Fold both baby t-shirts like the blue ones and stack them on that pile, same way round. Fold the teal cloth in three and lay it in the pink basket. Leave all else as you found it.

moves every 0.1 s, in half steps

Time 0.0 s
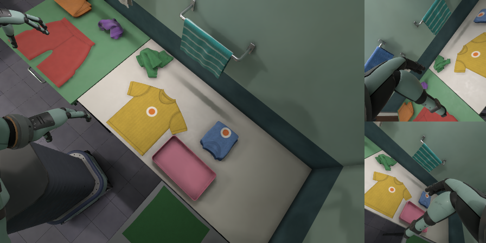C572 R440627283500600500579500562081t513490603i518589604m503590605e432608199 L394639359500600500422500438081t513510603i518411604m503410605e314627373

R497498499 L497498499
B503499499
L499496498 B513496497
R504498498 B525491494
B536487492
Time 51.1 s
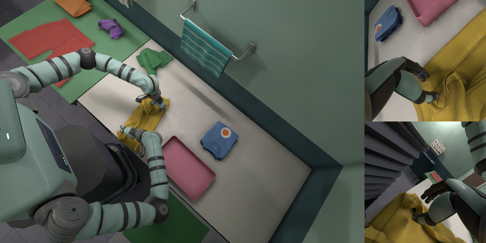C572 R454750312471594516418467547034t513516604i518563605m504563605e497705225 L489750350472595514415469543035t513484605i518437605m504437605e413692379

R507448497490518483500 L500446500494480487500
R510452498491520485500 L497448504496476486500
R515456499490522489500e524448500 L496456506496474486500
R522460505491524491500e521450501 L494462510496474486500
R524464509491526491500 L491464513497474488500
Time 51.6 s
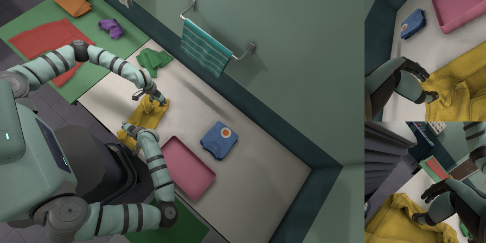C572 R459738312487598511426482565034t513516604i518563605m504563605e504691224 L489738351483598504404482523035t513484605i518437605m504437605e407688385

R527466510491526491500 L488466517498474490500
R530468512492526493500 L484468518498472490500
R536470516492528493500 L483470521499472489500
R540472519493528494500 L482472524500474491500
R541476521494528496500 L481476525500474491500
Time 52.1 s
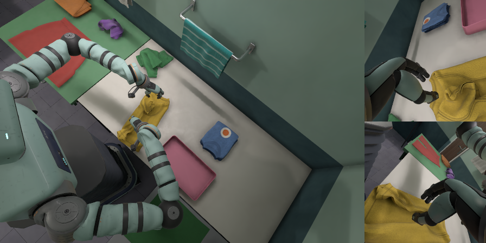C572 R469730316496600506445493583034t513516604i518563605m504563605e507680226 L486730357492600500400492497035t513484605i518437605m504437605e399684390

R542478522494528496500 L480478527501472493500
R544480523494528496500 L476480529502472495500
R547484524496528497500 L475484532502474495500
R548486526496530497500 L476486533502474495500
R549488528496530497500 L473488532501472497500
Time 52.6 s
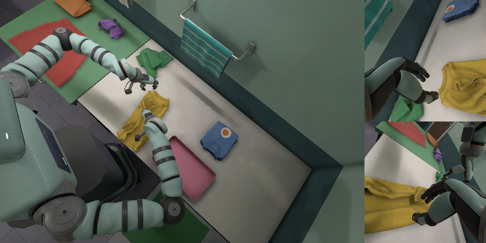C572 R482726323499600501470499595034t513516604i518563605m504563605e508675230 L480726365499600500404499471035t513484605i518437605m504437605e392682394

R550490527499528498500 L470492534501474497500
R549494525499528498500 L472494535502476499500
R539494522499522498500 L478494528500480500500
R526496514500516500500 L484496518500486500500
L491496509
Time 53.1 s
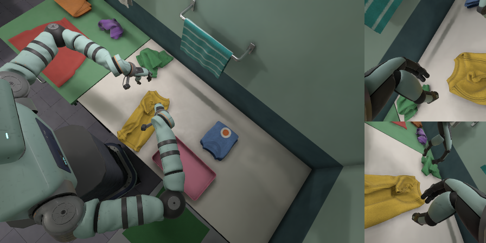C572 R494725329499600500490500600034t513516604i518563605m504563605e508673234 L474725373500600500412500453035t513484605i518437605m504437605e385680396

R502498499
hold
L499496498500498500500
L499498498
hold
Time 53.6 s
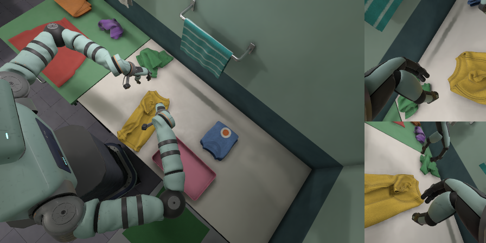C572 R495725330500600500493500600034t513516604i518563605m504563605e508673234 L473725374500600500413500451035t513484605i518437605m504437605e385680396

hold
hold
B500498504
B499491517
B497482535
L501494493 B496474550
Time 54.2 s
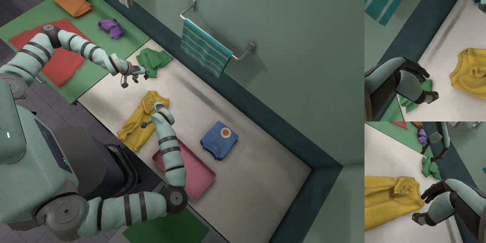C572 R492725333500600499487500599034t513516604i518563605m504563605e511673237 L468725376500600499416500446035t513484605i518437605m504437605e380680392

B496469558
B496468560
B496471555
B496477545
B498485529
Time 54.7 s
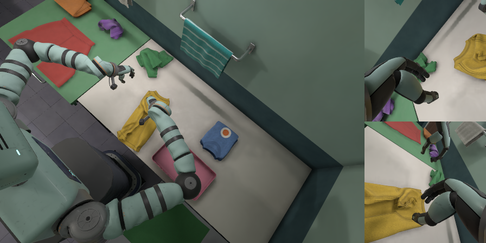C572 R484725338499600500467500594034t513516604i518563605m504563605e522673250 L452724375500600500429500430035t513484605i518437605m504437605e361680374

R495496503 B499494511
hold
hold
hold
hold
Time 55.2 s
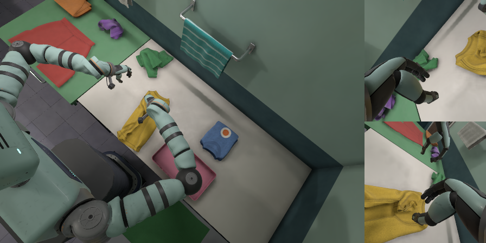C572 R483725339500600500465500594034t513516604i518563605m504563605e522673251 L450725376500600500430500428035t513484605i518437605m504437605e359680372

hold
hold
hold
hold
R505506506500506500500t500496500i500503500m500504500 L510506498499502498500t500503500i500497500m500497500
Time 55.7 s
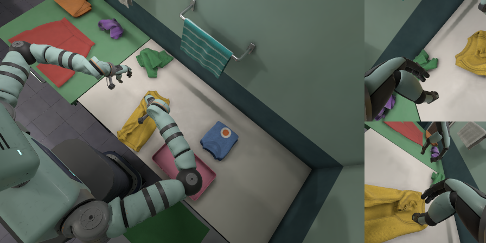C572 R483725339500600500465500594034t513516604i518563605m504563605e522673251 L450725376500600500430500429035t513484605i518437605m504437605e359680372

R516514515499512503500t500495500i500505500m500505500 L523514498t500505500i500495500m500495500
R524524524500518504500i500504500 L537524498496504497500m500496500
R531530532500522504500 L546530498496506495500
R531532534498522505500 L547532500497506495500
R531532532500524504500 L546532498497506495500
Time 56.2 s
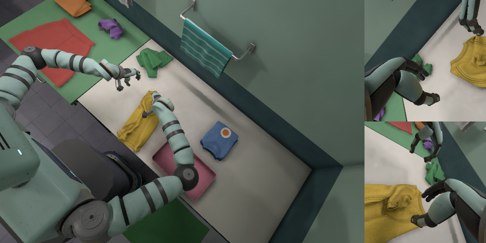C572 R490733347495600498481501598043t513511604i518567605m504567605e520678255 L461732376503600496427500432044t513489605i518432605m504433605e367686371

R531532532500524504500 L547532498496508495500
R531532532501524506500 L547532498496508495500
R531532534503524505500 L547532498497506495500
R531530534502524504500 L547532498497506495500
R531530532502524504500 L547532500496506495500
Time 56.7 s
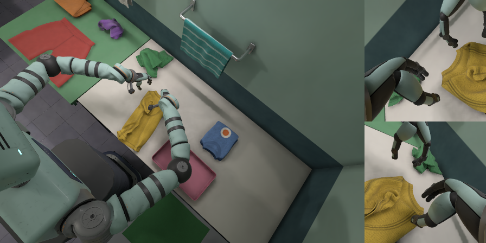C572 R498742356490599500502500600043t513511604i518567605m504568605e514684262 L473741376506600492423500436044t513489605i518432605m504433605e378693367

R530530530502522504500 L544532499496506495500
R524524524502518504500 L534524497498504496500
R516514515501514502500 L523514498499502498500
R508506507 L511504499
R501498502502502499500
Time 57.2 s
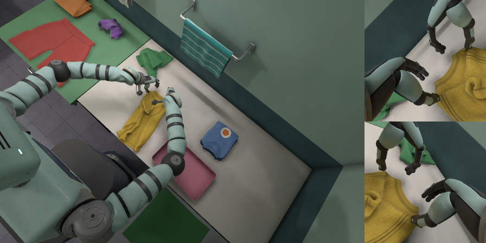C572 R504749363486599502519501598043t513511604i518567605m504568605e509688267 L483749376508599489421499439044t513489605i518432605m504433605e386696363

L499496498
R498496496
hold
hold
R496502497 L499502498
